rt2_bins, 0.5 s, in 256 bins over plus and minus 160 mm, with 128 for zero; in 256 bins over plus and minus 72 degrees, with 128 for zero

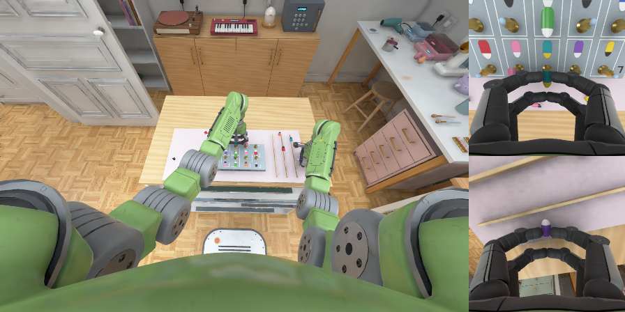R 499 -352 17, -1 -3 -100, 98 -21 0, 8, tips 18 -12 131, 18 12 131, -18 6 130, -18 -6 130. L 586 2 59, -3 0 -100, 2 100 0, 8, tips 19 12 129, 18 -12 130, -18 -6 130, -18 6 130. Base. Camera 96 0 782, 49 1 -87, 2 -100 0

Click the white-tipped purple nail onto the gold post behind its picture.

0 128 128 128 128 128 128 255 128 128 128 128 128 128 128 128 128 128 128 128 128 128 126 128 129 128 255 128 128 128 128 128 128 128 128 128 128 128 128 128 128 128
